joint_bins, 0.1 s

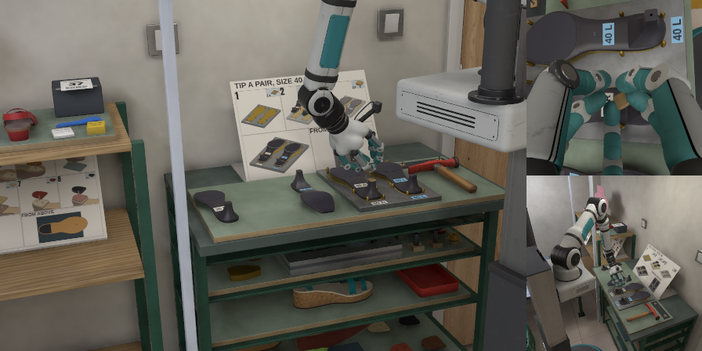R joints -28 53 113 -52 50 -33, 460 42 112, 3 -67 -74, -31 70 -64, 23, tips 0 -19 145, 15 -5 144, 14 14 145, -13 14 145, -15 -5 144. Torso joints 882. Base. Camera -843 1060 665, 83 -45 -34, -49 -87 -3

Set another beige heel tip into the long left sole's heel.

131 132 130 127 139 148 12 128 128 128 128 128 128 128 128 128 128 128 128 128 128 128 128 128 128 128
